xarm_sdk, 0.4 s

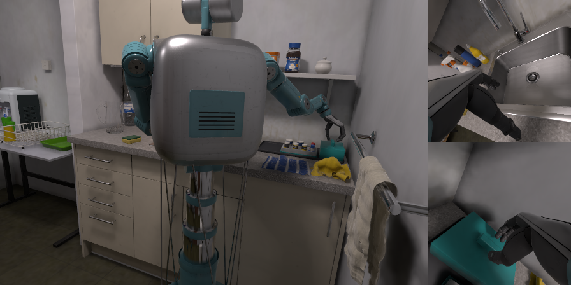R 241 -800 401, 0 1 -100, -61 -79 0, 32, tips 15 23 124, 21 70 125, 4 71 125. L 408 -39 436, 0 0 -100, -100 0 0, 96, tips 15 12 123, 21 -106 124, 4 -106 125. Base. Camera -947 229 706, 93 -27 -25, -26 -96 5
right.set_servo_cartesian([241.0, -800.2, 401.0, -179.8, 0.4, -37.3])
right.set_gripper_position(286)
right.move_thumb(15.1, 23.3, 124.0)
right.move_index(21.0, 70.4, 124.9)
right.move_middle(4.3, 70.8, 124.8)
left.set_servo_cartesian([407.9, -38.8, 436.3, -180.0, 0.0, -90.0])
left.set_gripper_position(850)
left.move_thumb(15.1, 11.9, 123.1)
left.move_index(21.2, -105.6, 124.3)
left.move_middle(4.1, -106.2, 125.3)
base.move(0.0, 0.0, 0.0)

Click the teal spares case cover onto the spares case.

right.set_servo_cartesian([240.4, -801.4, 379.3, -180.3, 0.2, -37.4])
right.set_gripper_position(234)
right.move_thumb(15.4, 26.0, 124.3)
right.move_index(21.0, 67.4, 125.0)
right.move_middle(4.3, 67.8, 124.8)
left.set_servo_cartesian([408.0, -38.9, 436.3, -180.0, 0.0, -90.0])
